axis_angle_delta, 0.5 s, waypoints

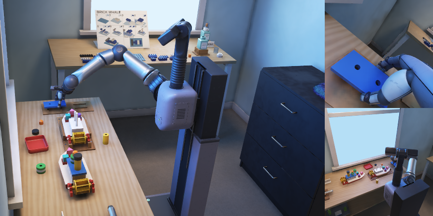R 556 -397 31, 25 1 -97, 1 -100 0, 53, tips 13 6 105, 20 72 105, 6 72 105, -8 34 52. Base. Camera 757 1561 1063, -34 -82 -46, -94 33 11

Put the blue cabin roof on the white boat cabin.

position: -1.1 5.9 9.4; rotation: -0.02 0.02 1.00 18.5; gripper: 3.8; thumb: 0.1 3.1 -0.6; index: -0.1 -1.4 -0.1; middle: 0.0 -1.5 -0.3; ring: 0.0 0.0 -0.3
base: 0.0 0.0 0.0
